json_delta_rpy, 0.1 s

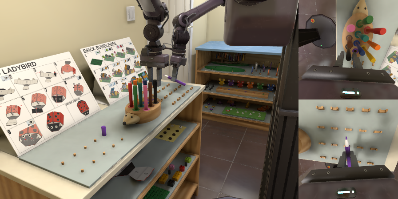R 378 -301 91, 14 9 -99, -3 -100 -9, 13. L 405 -50 145, 0 0 -100, 98 -20 0, 26. Base. Camera 108 920 468, 29 -88 -36, -95 -30 -3

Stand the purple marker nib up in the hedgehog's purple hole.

{"right": {"position": {"x": 4.3, "y": 9.6, "z": 4.6}, "rotation": {"roll": 0.8, "pitch": -3.5, "yaw": 1.5}, "grip": 0.00}, "left": {"position": {"x": 1.3, "y": 1.6, "z": 13.4}}}
